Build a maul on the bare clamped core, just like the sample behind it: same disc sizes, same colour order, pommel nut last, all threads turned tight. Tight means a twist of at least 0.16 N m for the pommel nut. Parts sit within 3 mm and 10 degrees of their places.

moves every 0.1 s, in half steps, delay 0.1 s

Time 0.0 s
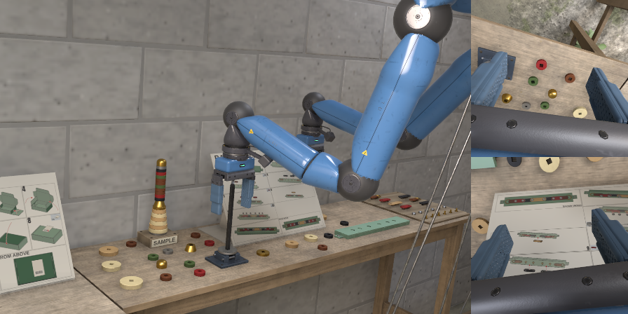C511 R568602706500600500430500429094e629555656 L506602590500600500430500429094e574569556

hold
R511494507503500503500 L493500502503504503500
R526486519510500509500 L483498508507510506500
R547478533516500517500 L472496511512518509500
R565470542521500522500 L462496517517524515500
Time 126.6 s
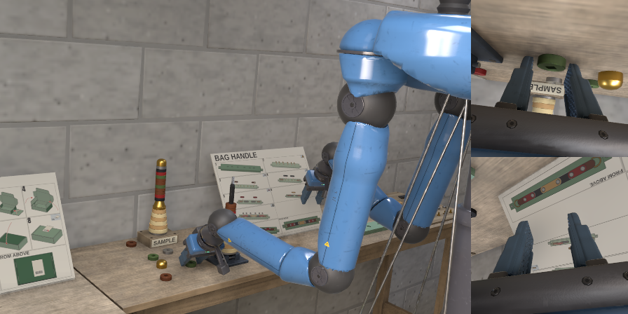C511 R573625708484581556404500473043e630614622 L480652625464570562414500449031e561615536

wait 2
L500498500500500500495
L500496500
L499476504
L499454510500502500500
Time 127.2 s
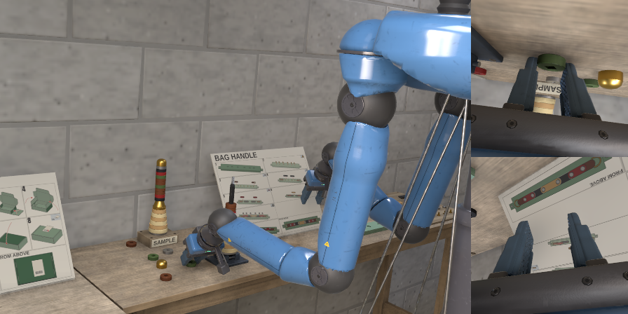C511 R573625708484581556404500473043e630614622 L480652625464570562414500449030e561615536

L499430520500506500500
L498414531500510500500
L499408535500512500500
L503408534500512500500
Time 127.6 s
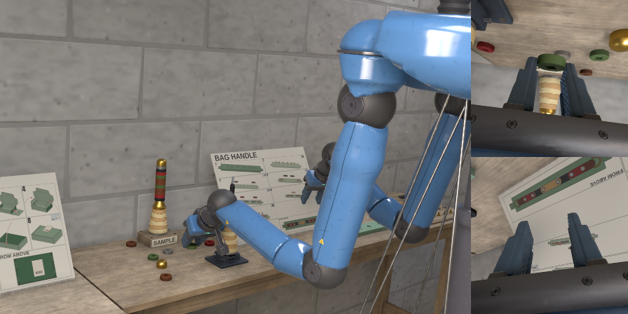C511 R573625708484581556404500473043e630614622 L480637630466570563412500453030e557615540

L508408533500512500500
L513406530500514500500
L518406527500514500500
L524408525500512500500
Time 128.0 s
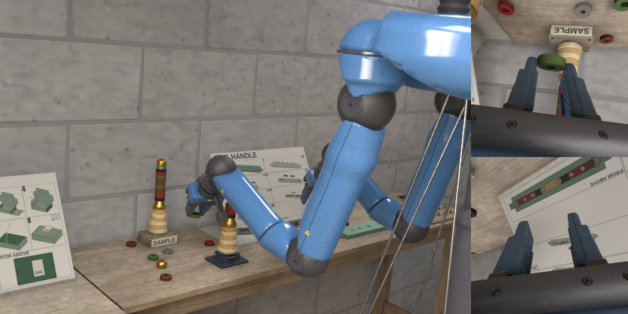C511 R573625708484581556404500473043e630614622 L481617637472570566408499461030e549612548

L534410521500512500500
L543412516500514500500
L557420505501516498500
L566430495501516498500
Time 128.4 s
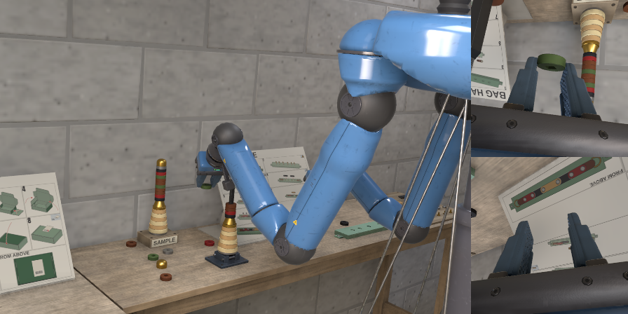C511 R573625708484581556404500473043e630614622 L489597641478570568404499471030e543608557

L566450486500516500500
L561472481500516500500
L545494487500512500500
L528506497
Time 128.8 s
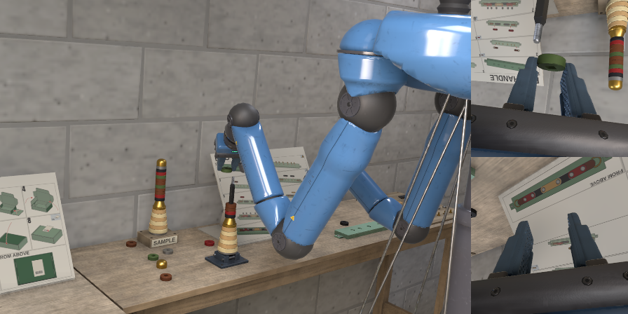C511 R573625708484581556404500473043e630614622 L503586639487570570402499482030e543607560

L512508501501502498500
hold
hold
hold
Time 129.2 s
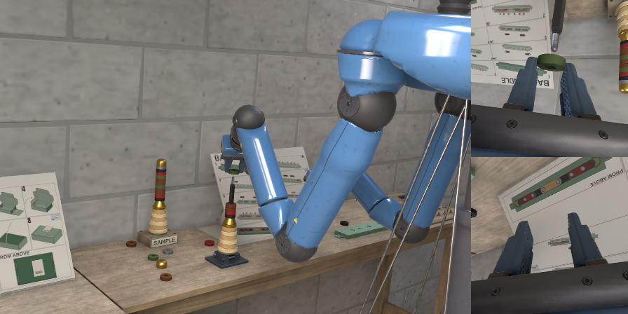C511 R573625708484581556404500473043e630614622 L506587639489570571401500485030e545608558

hold
hold
L500508500
L501514498
L501518498
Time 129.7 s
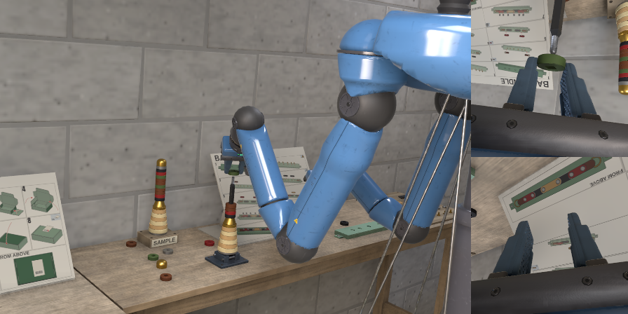C511 R573625708484581556404500473043e630614622 L506588639489570571401500485030e545608558

L500522500
L500528500
L500534500
L501538498
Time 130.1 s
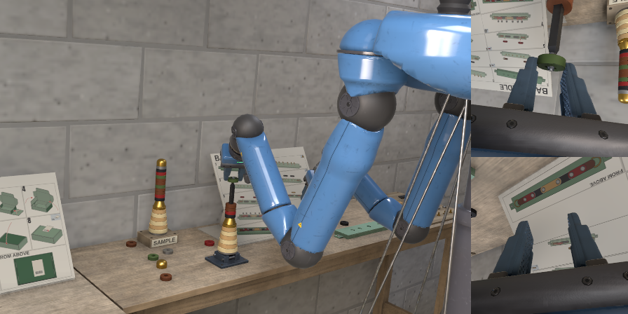C511 R573625708484581556404500473043e630614622 L506594639489570571401500485030e548610555

L501542498
L500550500
L500552500
L501540498
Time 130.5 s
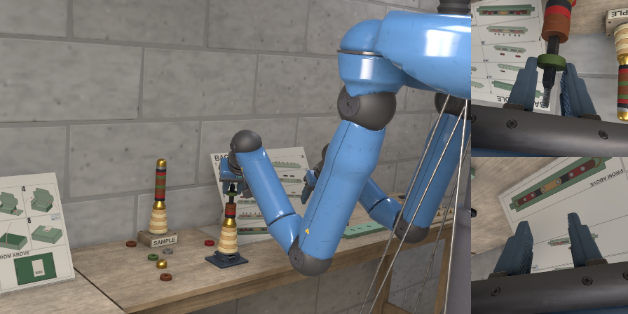C511 R573625708484581556404500473043e630614622 L506604639489570571401500485030e552612549

L501526498500500500513
L500512500
hold
hold
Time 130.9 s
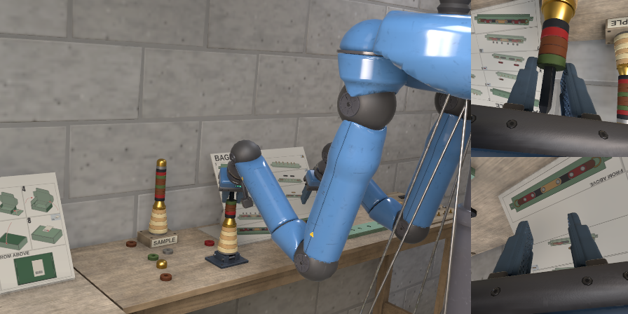C511 R573625708484581556404500473043e630613622 L506609639489569571401500485030e555613546

hold
hold
hold
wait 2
L498492475
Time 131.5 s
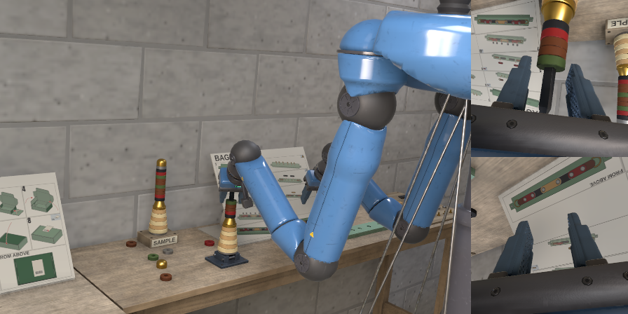C511 R573625708484581556404500473043e630614622 L506609638489570571401500485043e555613546

L492488450
L473502431499498502500
L451522421500494500503
L436540423500494500500
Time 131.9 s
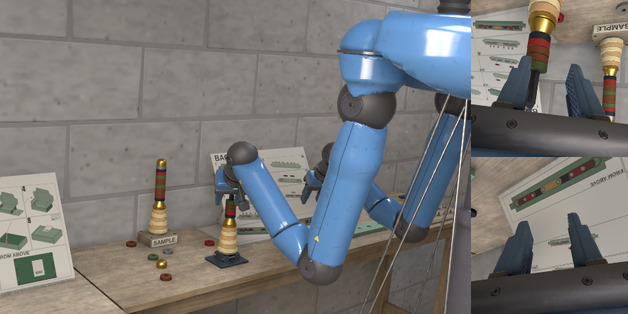C511 R573625708484581556404499473043e630614622 L502609627488570571401500484043e556614542

L430548430500494500500
L429552434500494500500
L430556436500494500500
L429558440499492502500
